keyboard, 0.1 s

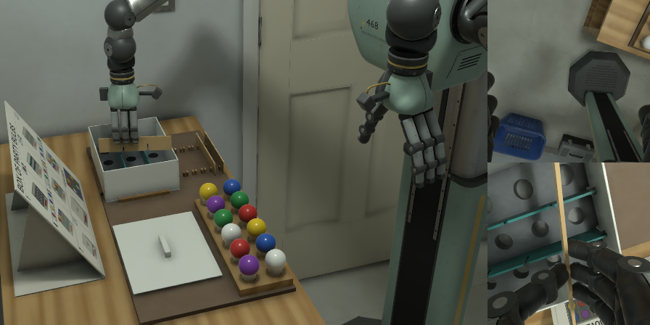R -293 859 1580, 1 99 -12, 9 -12 -99, 0, tips 0 -8 144, 23 6 146, 0 7 146, -23 7 146. L 248 567 990, 1 100 0, -55 0 84, 126, tips 0 76 145, 23 -74 147, 0 -74 147, -23 -74 147. Base. Camera 1014, 0 51 86, 100 0 0

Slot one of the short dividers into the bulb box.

R> a1 f7 w1
